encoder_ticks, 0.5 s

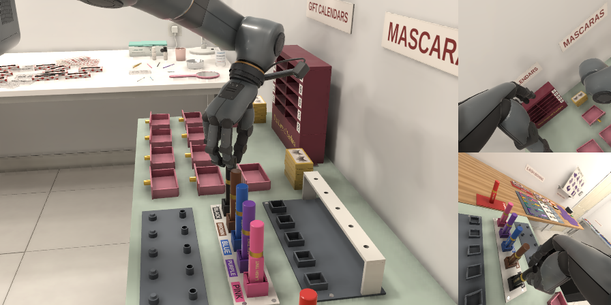R joints 83 40 -93 83 102 -105 -165, 540 -167 113, 0 0 -100, -72 -69 1, 10, tips 17 34 123, 25 60 125, 6 60 124, -13 40 63. L joints 67 62 -42 127 63 -98 70, 543 113 391, 0 0 -100, -100 0 0, 96, tips 17 13 122, 29 -106 123, 6 -107 125, -18 -107 121. Torso joints 713. Base. Camera 442 -925 448, 11 91 -39, 99 -12 0
2990,2497,990,2997,3213,857,170,10,17,34,123,25,60,125,6,60,124,-13,40,63,2813,2752,1575,3488,2769,935,2845,96,17,13,122,29,-106,123,6,-107,125,-18,-107,121,713,0,0,2048

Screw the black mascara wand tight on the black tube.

2947,2527,1062,2873,3412,924,532,0,19,53,116,24,49,121,6,51,120,-13,41,58,2812,2752,1574,3488,2767,936,2846,96,17,13,122,29,-106,123,6,-107,125,-18,-107,121,714,0,0,2048
